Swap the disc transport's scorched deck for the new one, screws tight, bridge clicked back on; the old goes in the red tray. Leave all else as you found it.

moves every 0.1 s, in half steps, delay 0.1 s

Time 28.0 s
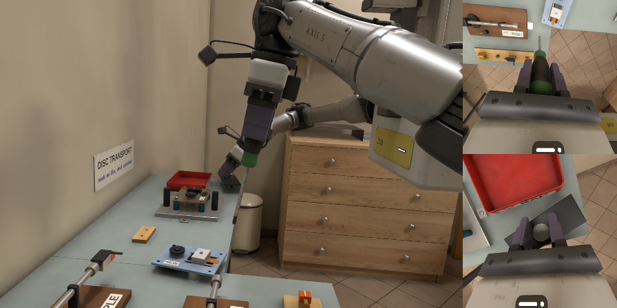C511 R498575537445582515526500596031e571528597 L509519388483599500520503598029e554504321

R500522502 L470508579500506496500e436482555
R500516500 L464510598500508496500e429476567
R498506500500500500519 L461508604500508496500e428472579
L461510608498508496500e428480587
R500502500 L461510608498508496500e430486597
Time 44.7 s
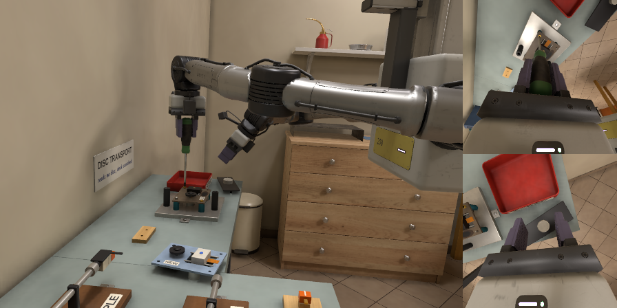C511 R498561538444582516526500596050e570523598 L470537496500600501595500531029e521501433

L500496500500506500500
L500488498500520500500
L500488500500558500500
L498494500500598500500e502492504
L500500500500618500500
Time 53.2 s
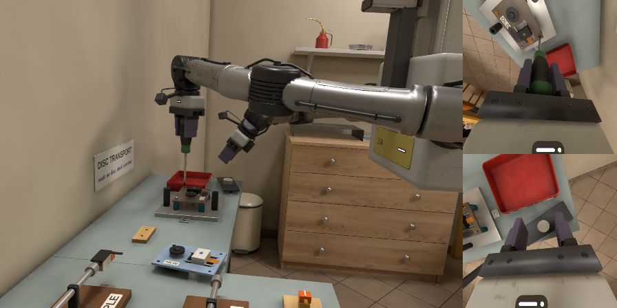C511 R498561538444582515526500596050e570523598 L469537496500600500422500562029e522501433

L500502500500378500500
L500502502500378500500
L500502500500378500500e498498502
L500502500500378500500
L500502500500376500500
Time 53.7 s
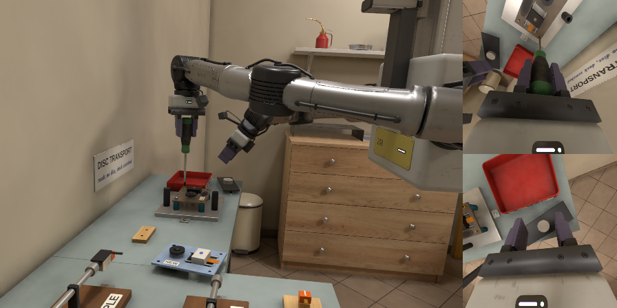C511 R498561538444582516526500596050e570523598 L469537496500600499410500457029e522501434

L500502500500376502500
L500502500500378502500e498498498
L498502500500378500500
L498502500500376500500
L500502500500376502500
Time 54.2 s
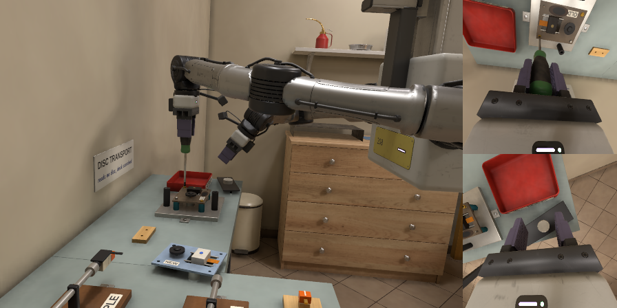C511 R498562538444582515526500596050e570523598 L469537496501600500499500400029e522500434

L500502498500378502500e496498490
L500502498500378500500
L500502500500378500500
L500502500498376502500
L500502500500376500500
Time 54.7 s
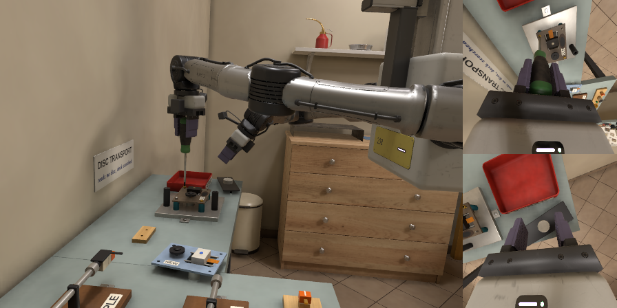C511 R498561538444582516526500596050e570523598 L469537496501600501590499455029e521501433

L500502500500386500500e500498496
L500502500500428500500
L500502500500472500500
hold
hold
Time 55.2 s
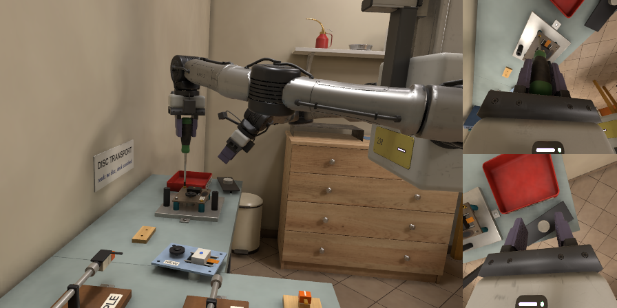C511 R498561538444582516526500596050e570523598 L469537496501600501595499531029e521501433

L500494500500506502500
L500486500500520502500
L500486500500560500500
L500494500500598500500
L500500500500618500500
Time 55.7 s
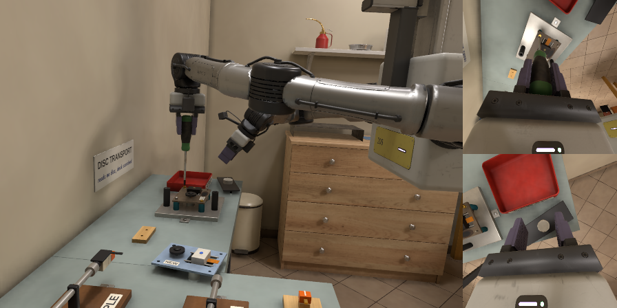C511 R498562538444582515526500596050e570523598 L470535495500600501599500512029e522500433

L500500500500622500500
L500500500500622500500e500494506
L500500500500624500500
L498498500500624500500
L500498500500624500500
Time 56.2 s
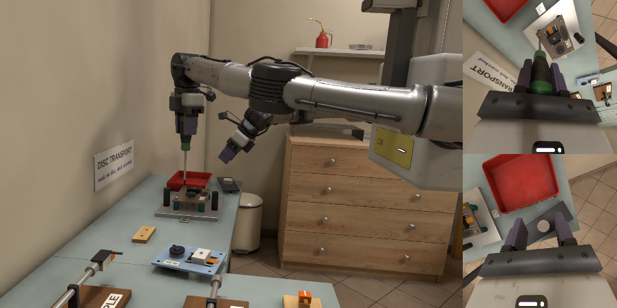C511 R498562538444582516526500596050e570523598 L470536496501600500556500417029e522500434

L500500500500622500500
L500500500500622500500e500494502
L500500502500624500500
L500498502500624500500
L500500500500622500500
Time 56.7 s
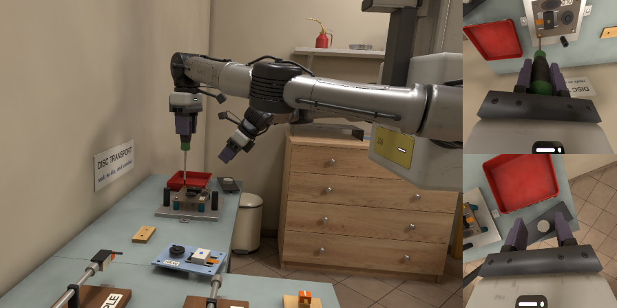C511 R498561538444582516526500596050e570523598 L469535496500600500450500414029e522499434

L500500500500624500500
L500500500500624500500e502494496
L500500500500622500500
L498498500500622502500
L500498500500624500500
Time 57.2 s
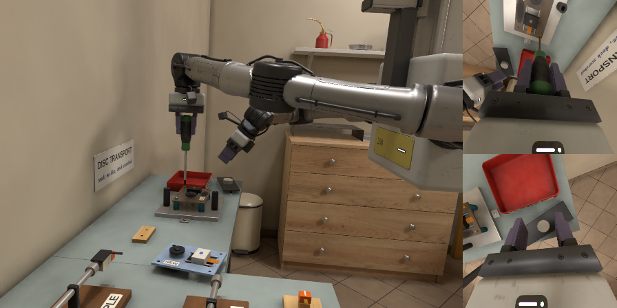C511 R498562538444582515526500596050e570523598 L470535496500600499400500507029e522499434

L500500500500624500500
L500500500500622500500e500496494
L500502500500616500500
L500504500500602500500
L500508500500562500500
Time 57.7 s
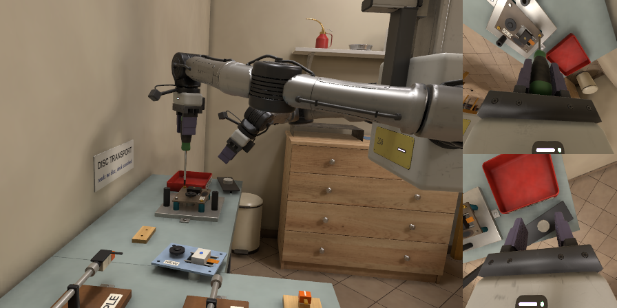C511 R498561538444582515526500596050e570523598 L469535496499600500462500592029e522499433

L500510500500516500500
L500508500500456500500
L500504500500408500500
L500502500500384500500e500498502
L500502500500380500500
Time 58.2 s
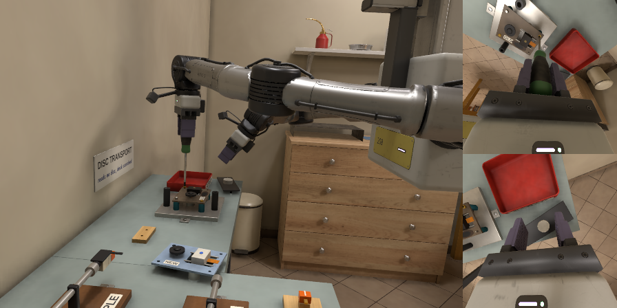C511 R498561538444582516526500596050e570523598 L470537496499600500457500590029e521501433

L500502500500380500500
L500502500500382500500
L500502500500380500500e500498502
L500500500500380500500
L500500500500380502500
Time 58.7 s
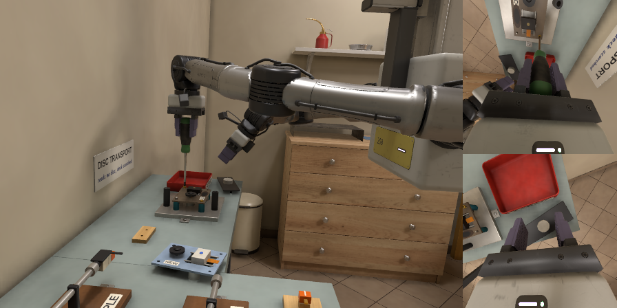C511 R498561538444582516526500596050e570523598 L469537496500600499400500503029e522501434

L500500500500380502500
L498500500500380500500e502498502
L498500500500380500500
L500500500500380500500
L500500500500382502500
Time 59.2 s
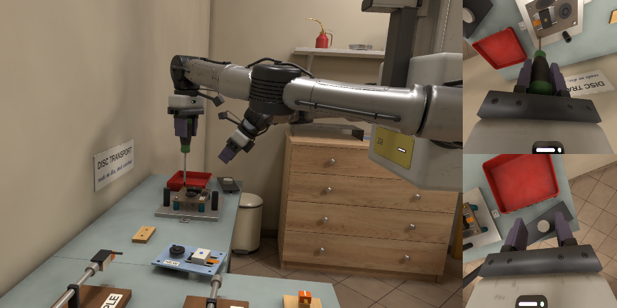C511 R498561538444582516526500596050e570523598 L469537496501600499451500413029e522501434

L500500500500380500500e502498494
L500500500500380500500
L500500500500380500500
L500500500500388500500
L500500500500430500500
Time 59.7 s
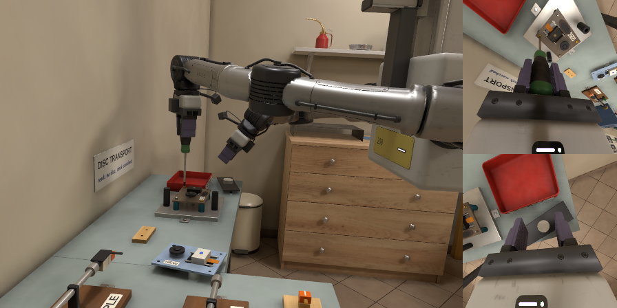C511 R498562538444582515526500596050e570523598 L470537496501600500555500416029e522501434

L500500500500474500500
hold
hold
L500492500
L500486500500502500500
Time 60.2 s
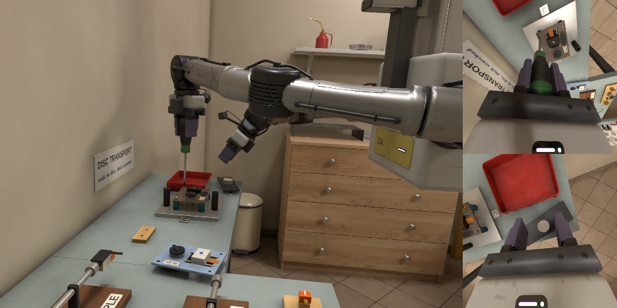C511 R498561538444582515526500596050e570523598 L470537496501600500578500437029e522501434

L500484500500514500500
L500486500500530500500
L500482500500556500500e504484502
L500478500500582500500e506480502
L500474498500600500500e504482502
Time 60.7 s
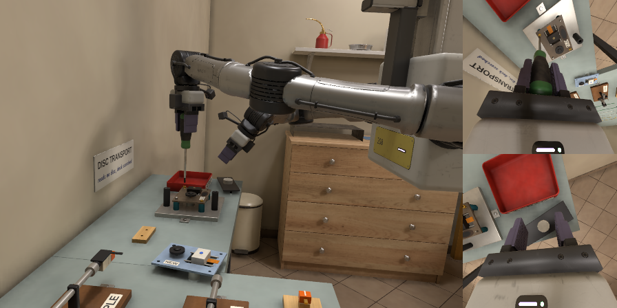C511 R498562538444582516526500596050e570523598 L470533496501600500562500421029e522499434

L502476496500610500500e502486494
L506480490500614500500
L509488484500614500500
L511494477500614500500
L513500473500614500500e484502449
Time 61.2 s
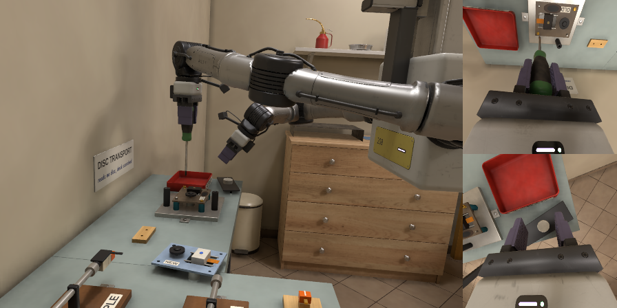C511 R498562538444582515526500596050e570523598 L471528494500600500469500405029e521496431

L515500471500616500500e484502449
L515500473500614500500e488502452
L515502473500614500500e488506456
L515502473500614500500e490504456
L515502473500616498500e492504460
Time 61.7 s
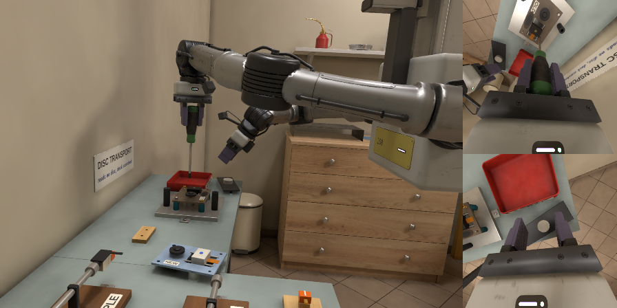C511 R498562538444582515526500596050e570523598 L474528487499600500402499479029e517497418

L515502473500616498500e494506462
L515500473500614500500e494506462
L515500473500614500500e496504460
L515500473500614500500
L515502473500614500500
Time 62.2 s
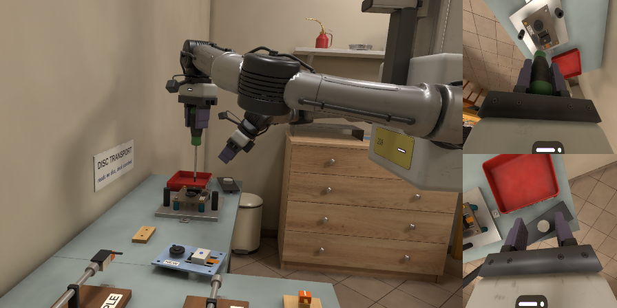C511 R498561538444582515526500596050e570523598 L479528479500600500433500575029e515498408

L515500473500614500500
L515500473500614500500e498502466
L515504473500610500500e498504466
L513506475500602500500e500506466
L511512481500580500500
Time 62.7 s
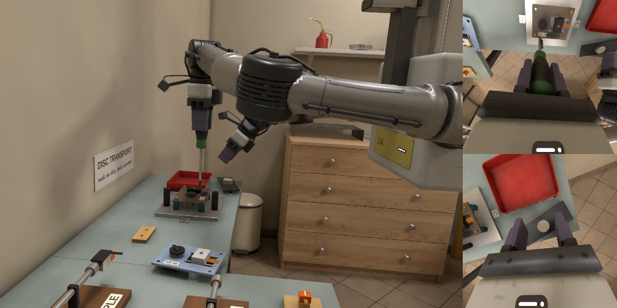C511 R498561538444582515526500596050e570523598 L482529472500600500530500596029e515500399

L507516488500556500500
L504516494500530500500
L500512498500512500500
L500508500
hold
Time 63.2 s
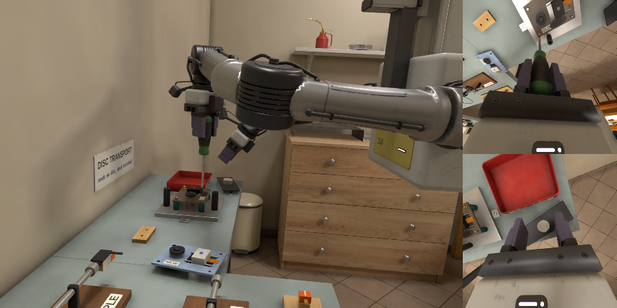C511 R498561538444582515526500596050e570523598 L484533469500600501568500573029e514502395

L500500500
hold
hold
L500506500500454500500
L500512500500408502500
L500516500500388502500e500504498
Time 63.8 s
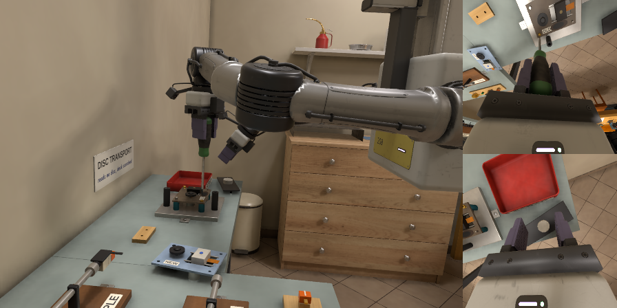C511 R498561538444582516526500596050e570523598 L484534469500600500551500586029e514503395

L500516500500394500500e500500498
L500514500500432500500e500504498
L500512500500474500500
L500510500
L500508500500492500500
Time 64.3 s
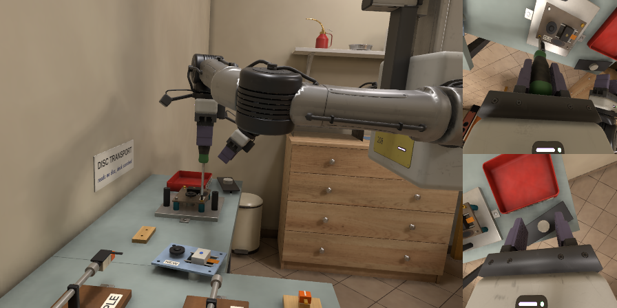C511 R498561538444582516526500596050e570523598 L484538469499600500492500600029e514505394

L500506500500454500500
L498506500500412500500
L500506500500390500500
Re500500502 L500506500500384500500e500502502
L500506500500382500500
